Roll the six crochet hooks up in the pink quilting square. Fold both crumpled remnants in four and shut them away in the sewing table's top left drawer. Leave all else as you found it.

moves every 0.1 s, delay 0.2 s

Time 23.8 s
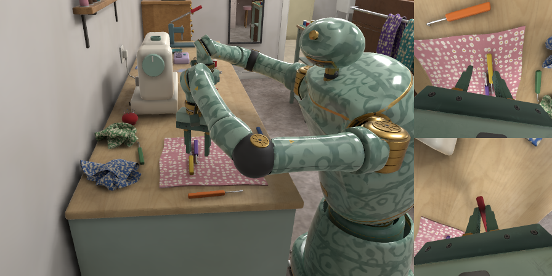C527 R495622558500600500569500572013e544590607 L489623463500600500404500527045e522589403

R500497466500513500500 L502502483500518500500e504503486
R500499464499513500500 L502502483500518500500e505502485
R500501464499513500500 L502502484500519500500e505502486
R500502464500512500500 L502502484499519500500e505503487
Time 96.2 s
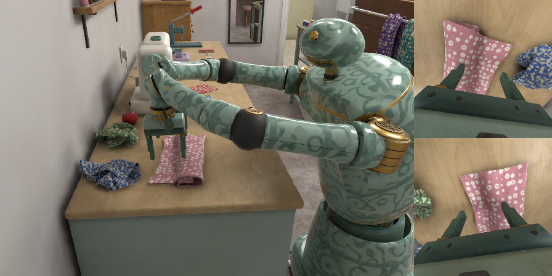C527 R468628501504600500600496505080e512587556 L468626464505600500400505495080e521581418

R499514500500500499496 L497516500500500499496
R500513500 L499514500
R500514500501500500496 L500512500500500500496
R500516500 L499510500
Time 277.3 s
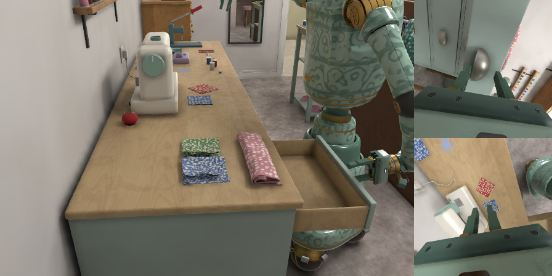C527 R516547662474597500595526484020e573519716 L619660495402516490484401498052e645588480

L500498501
hold
L505501500500500501503
L514501501500500502500
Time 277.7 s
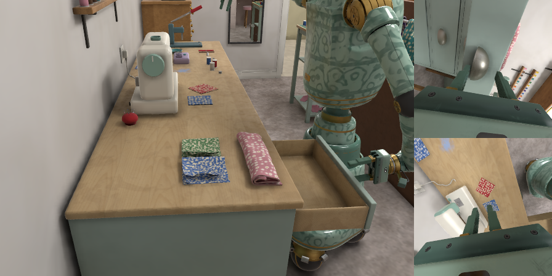C527 R516547662474596500595526484020e573519716 L619659496402515491485401498057e645588479

L519496502500500500500
L517485501500500495500
L510474499501501491500
L504467498501501489500
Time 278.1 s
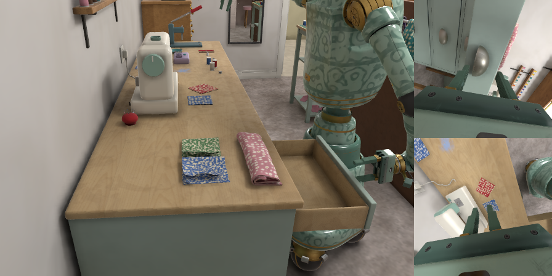C527 R516547662474596500595526484020e573519716 L624658496402515491485401498060e649588481

R500500500 L501463497501500488500e481464465
L499461498501500487500
L490467496502501486500
L477475493502501484500
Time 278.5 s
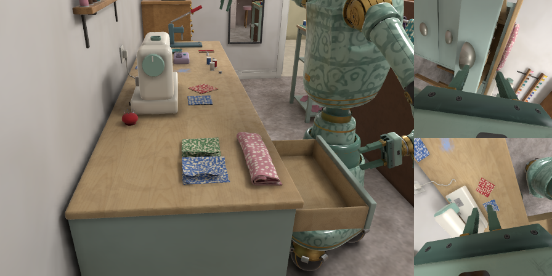C527 R516547662474596500595526484020e573519716 L626645495406532491468405497060e644576468

L466483492502501483500
L460486492502501482500
L459488492502501482500
L458489491502502481500
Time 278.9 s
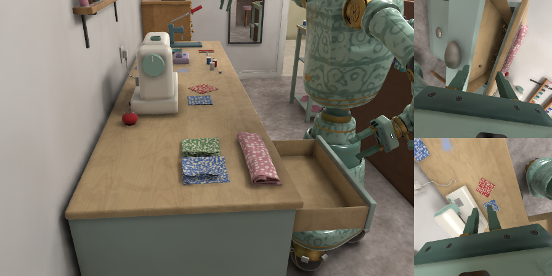C527 R516547662474596500595526484020e573519716 L618636493414551492449414495060e634557457

L459489492502502481500
L459488493502502481500
L459487495502501482500
L459486499502501484500
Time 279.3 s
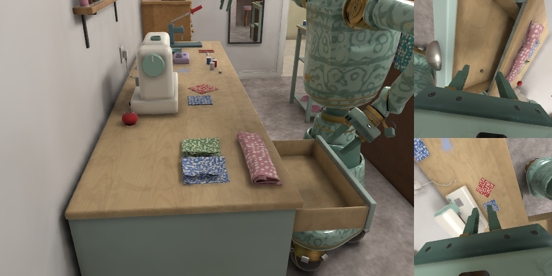C527 R516547662474596500595526484020e573519716 L598631488434575494425434494060e633532453

L459486501502501484500e488484501
L462487501502501485500e482490500
L463488501501501485500
L461488501501501486500
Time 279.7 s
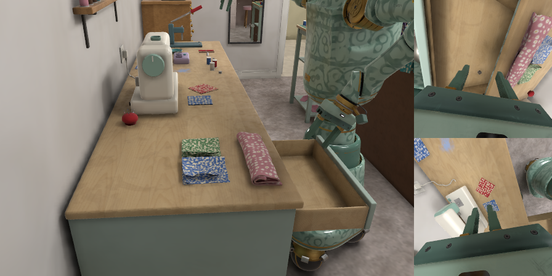C527 R516547662474596500595526484020e573519716 L581626487454588496412453492060e633521454

L462488501501500486500
L460488502501500488500
L456488505501500491500
L452487507501500493500
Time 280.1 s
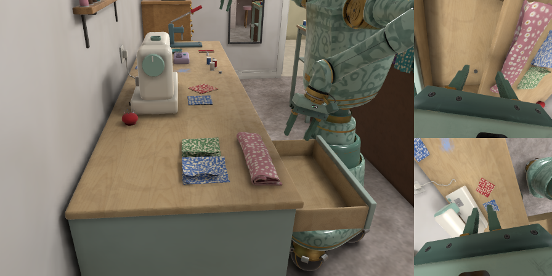C527 R516547662474596500595526484020e573519716 L565621488472596497404472492060e626524453

L451487507501500494500
L450489508500501495500
L449493509499501496500
L449498509499501497500
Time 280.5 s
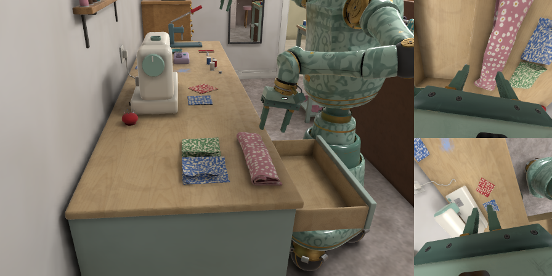C527 R516547662474596500595526484020e573519716 L546616490483599500402483491060e620551455

L449503509499502498500
L449507509499502500500
L448509510499502501500e457520533
L452512508
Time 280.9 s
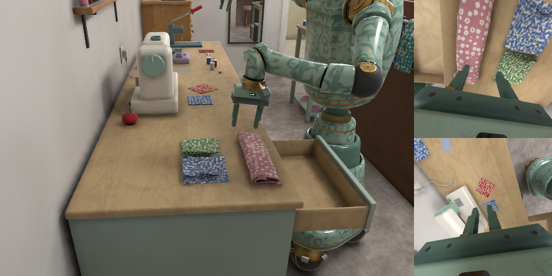C527 R516547662474596500595526484020e573519716 L524616495488599501401488494060e600567465

L460516507499501501500
L472521504
L485526501
L494524498
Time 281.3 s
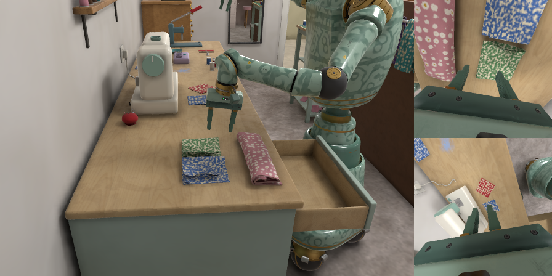C527 R515547662474596500595526484020e573519716 L507621498488599501401489496060e583574479

L499514497
hold
L501500499
hold
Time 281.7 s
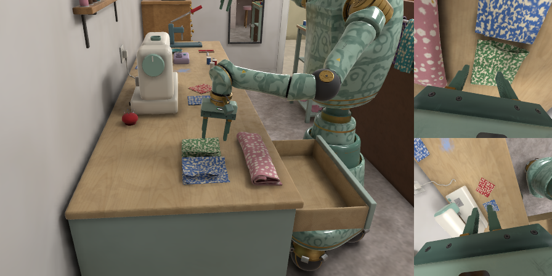C527 R516547662474596500595526484020e573519716 L503629498488599501401488497060e580577483

hold
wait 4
L501505500500501500488
L501511499499501499500
L501513500
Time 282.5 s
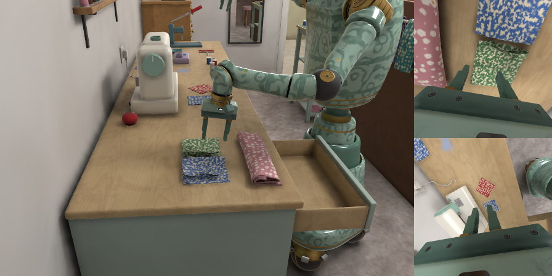C527 R516547662474597500595526484020e573519716 L503629498487599500401487496060e581577483

L501512500
L501510500500500500500
L500509500
L500509500
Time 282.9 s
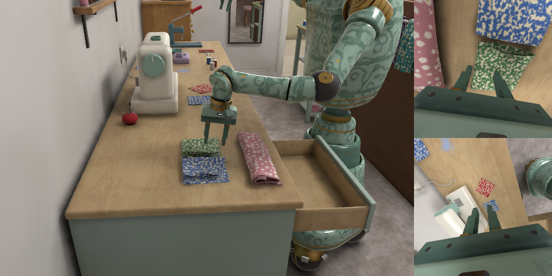C527 R516547662474597500595526484020e573519716 L504634498489599499401489498048e581578485

L500508500
L501505500
hold
hold
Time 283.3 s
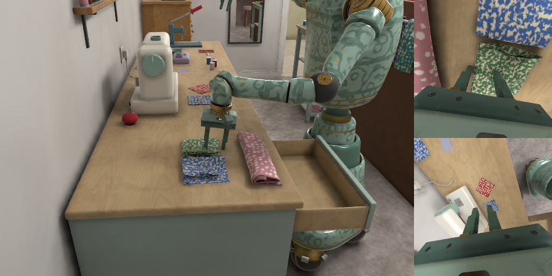C527 R516547662474597500595526484020e573519716 L504638498489599499401489498048e581579486

L501503500500500503500
L501503500500500505500
L501503500500500504500
hold
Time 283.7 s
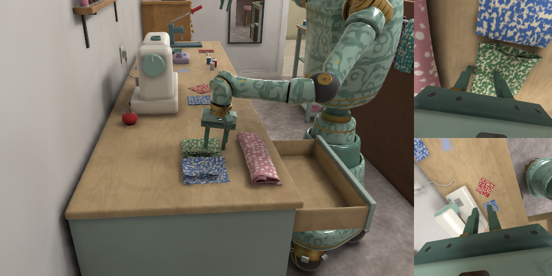C527 R516547662474596500595526484020e573519716 L504638498487599499401487498048e581580485

hold
hold
L500504500501500502494
L499504500
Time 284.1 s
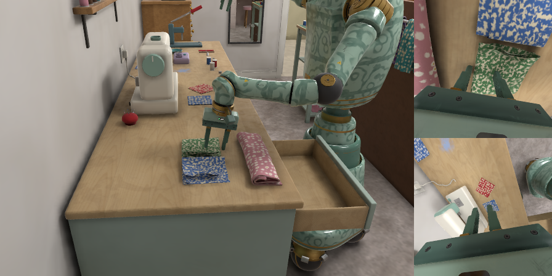C527 R516547662474596500595526484020e573519716 L504638498484599499401484498048e583580485

L497504499500500502494
L497504499500500502500
L496504499500500503494
L495504499
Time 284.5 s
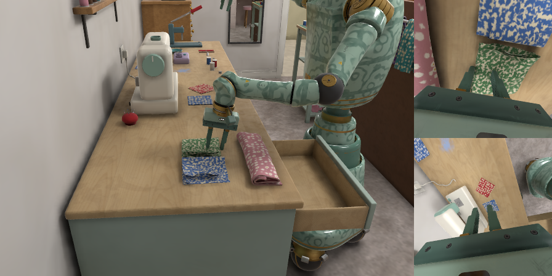C527 R516547662474596500595526484020e573519716 L504638498483599499401483498037e583580484

L496503500500500503494
L495503500500500503500
L497503500500500503494
hold
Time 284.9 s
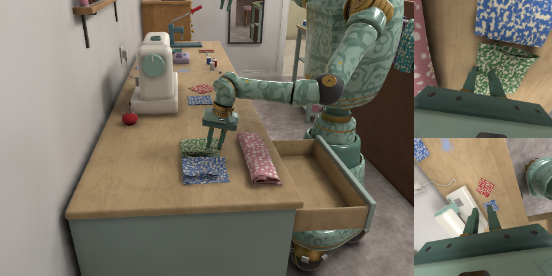C527 R516547662474596500595526484020e573519716 L503638498481598499402481497027e583580484

L499503500500500501494
hold
L499502500500500501495
hold
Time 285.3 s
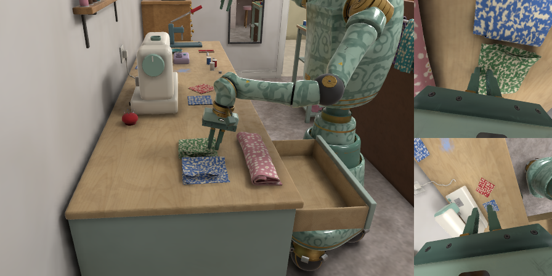C527 R516547662474596500595526484020e573519716 L502638498480598499402480497015e584581484

L499502500500500500497
hold
L500502500500500500497
hold
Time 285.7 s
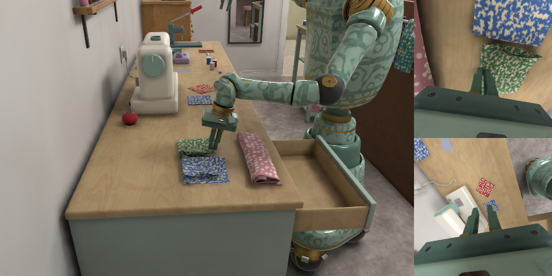C527 R516547662474596500595526484020e573519716 L502638498479598499402479497006e584581484

L501502499501500498500
L501500499501500496500
L501499500500500496500
L502498500500500496500
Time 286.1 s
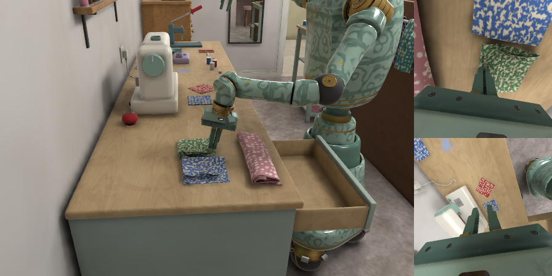C527 R516547662474596500595526484020e573519716 L502638498479598499402479497003e584580484

hold
L501500500500501498500
hold
hold
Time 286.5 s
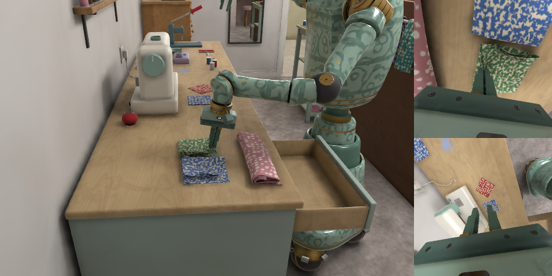C527 R516547662474596500595526484020e573519716 L502637498484599500401484497002e582579485

L499499500500500497540
L498497500500499494540
L497496500500500493540
L496495499500500493516
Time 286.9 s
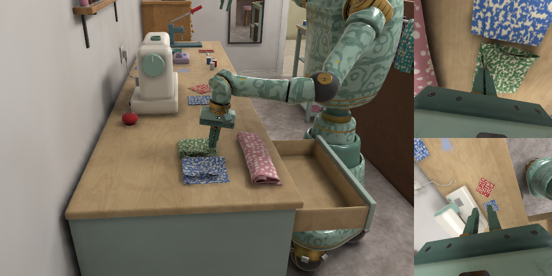C527 R516547662474596500595526484020e573519716 L502636498486599500401486498002e580579486

hold
hold
hold
hold
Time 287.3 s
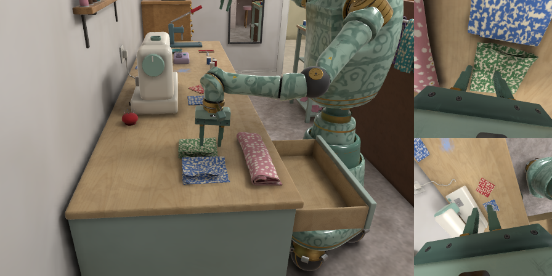C527 R516547662474596500595526484020e573519716 L500635498495600500400495497048e575576489

hold
L501503501
L501507501
L501510502
L501508502
L501505501
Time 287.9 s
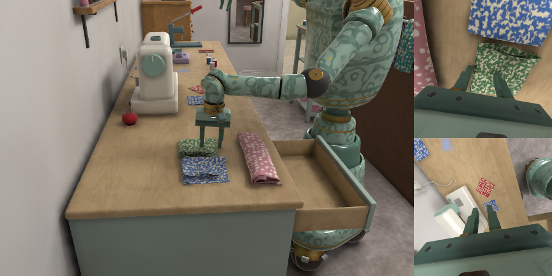C527 R516547662474596500595526484020e573519716 L501637498495600500400495497048e575577490

hold
hold
hold
L501502499500500499494
hold
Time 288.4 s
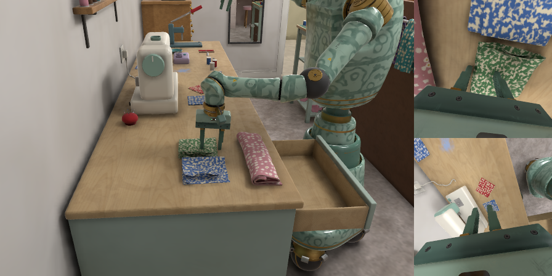C527 R516547662474596500595526484020e573519716 L501639499495600500400495497048e575578490

L500501500500500499494
L499501500500500499500
L499501500500500499494
L499501500
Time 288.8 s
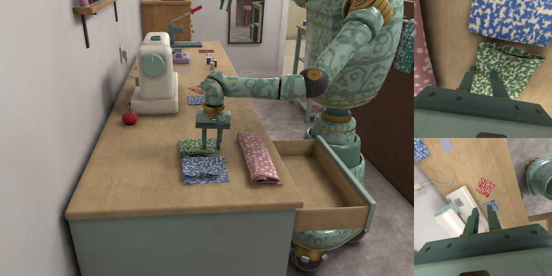C527 R516547662474596500595526484020e573519716 L501639498496600500400496497036e574577491

L499501500500500500494
hold
L499501500500500500494
L499501500
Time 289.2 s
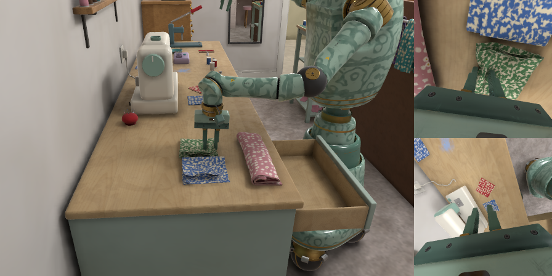C527 R516547662474596500595526484020e573519716 L500639498497600500400497497024e573577492

L499501500500500500494
hold
L500501499500500500496
hold
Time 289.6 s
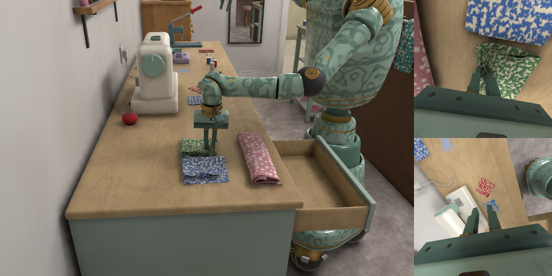C527 R516547662474596500595526484020e573519716 L500639499497600500400497497013e573577492

L500501500500500500497
hold
L500502500500500500497
hold
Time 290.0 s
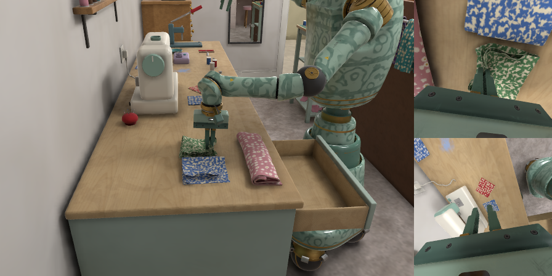C527 R516547662474596500595526484020e573519716 L499638498497600500400497497003e573577492

hold
L500499500500500500504
L500496500
hold
L501497500
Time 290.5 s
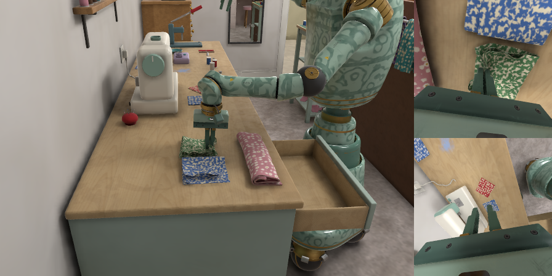C527 R516547662474597500595526484020e573519716 L499638498497600499400497498003e573577492

hold
hold
L500500500
hold
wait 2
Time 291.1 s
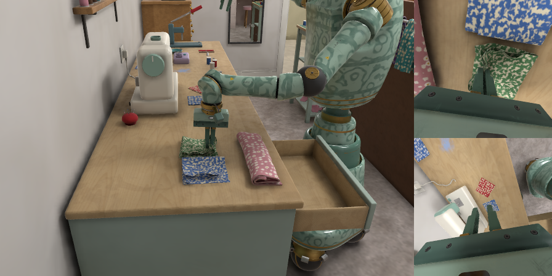C527 R516547662474596500595526484020e573519716 L499637498497600499400497498003e573576492

L501499500500500500513
hold
hold
hold
hold
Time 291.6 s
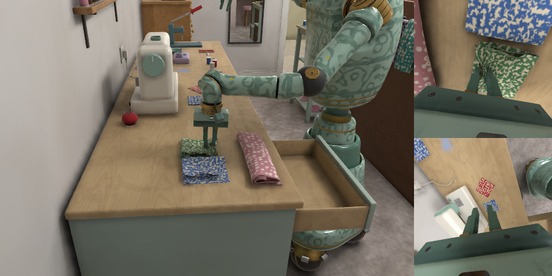C527 R516547662474597500595526484020e573519716 L500637498497600499400497498016e573576491

hold
L505500500
L510500500
L513500500500500501500
L512499500
L512499500
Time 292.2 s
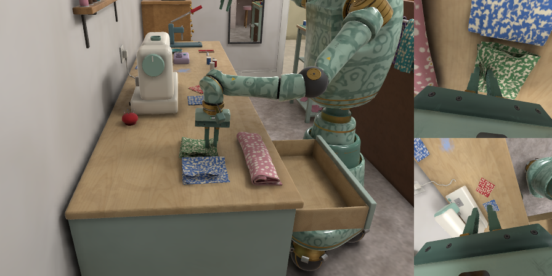C527 R516547662474597500595526484020e573519716 L501637498497600499400497498016e575577490

L511499500
L511496500501500501500
L509491500
L506485501
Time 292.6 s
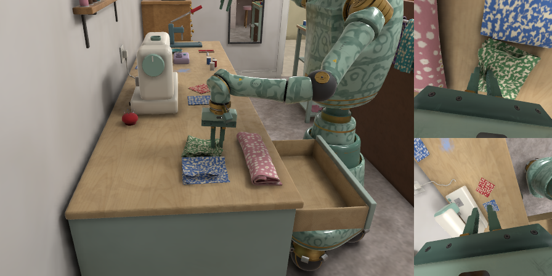C527 R516547662474597500595526484020e573519716 L506637499496600499400495498016e579579486

L504482501
L502487501
hold
L500499500
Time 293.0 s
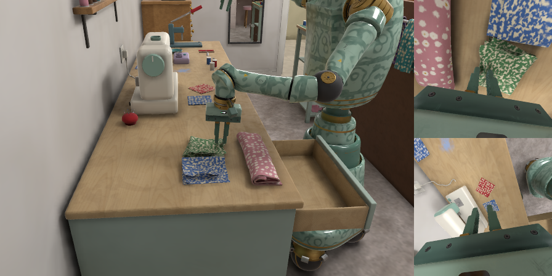C527 R516547662474597500595526484020e573519716 L509632499494600500400494498016e582577483

hold
L500499500500499500536
L498498502500492500500
L497496503501485500500
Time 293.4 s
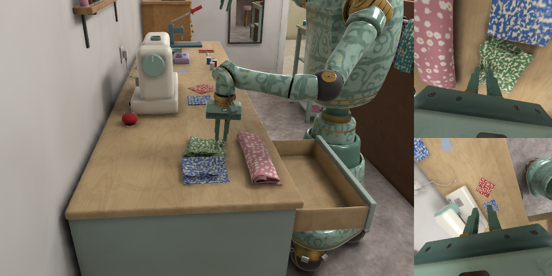C527 R516547662474597500595526484020e573519716 L509631499495600500400495498016e582577482

L496496504501482500500
L496496504501482500500
L496496505501482500500
L496496504501482500500
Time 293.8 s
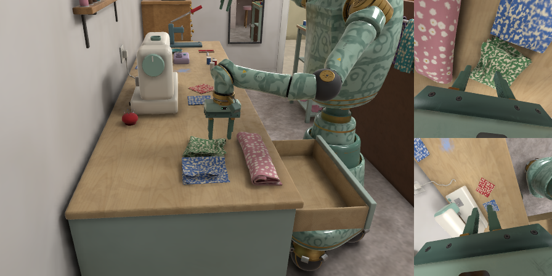C527 R516547662474597500595526484020e573519716 L507629500495600500402495480052e581576483

L496496504501482500500
L496497504501482500500
L496497504501482500500
L496497505502481500500
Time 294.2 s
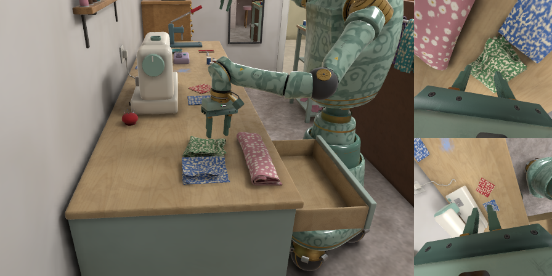C527 R516547662474596500595526484020e573519716 L506628502495600499411495455052e579576485

L496498505502482500500
L496499504501482500500
L496499504500482500500
L496499505500481500500
